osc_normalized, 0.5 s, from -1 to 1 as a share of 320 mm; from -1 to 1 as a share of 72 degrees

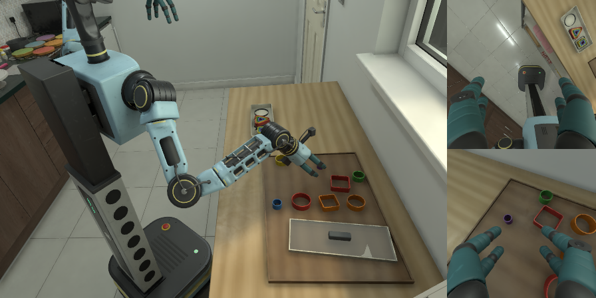R 398 -565 86, 59 -25 -76, -40 -92 -1, 62, tips 19 -39 131, 19 39 131, -19 39 131, -19 -38 131. L 437 167 477, 0 0 -100, 0 -100 0, 112, tips 19 66 131, 19 -66 131, -19 -66 131, -19 66 131. Base. Camera -335 -932 775, 54 59 -60, 68 -73 -10

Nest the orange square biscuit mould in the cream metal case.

[-0.118, -0.237, -0.031, 0.001, 0.001, -0.161, -0.11, 0.000, 0.000, 0.000, 0.000, 0.000, 0.000, 0.000, 0.000, 0.000, 0.000, 0.000, 0.000, 0.001, -0.001, 0.000, 0.000, 0.000, 0.000, -1.00, 0.000, 0.000, 0.000, 0.000, 0.000, 0.000, 0.000, 0.000, 0.000, 0.000, 0.000, 0.000, 0.000, 0.000, 0.000]
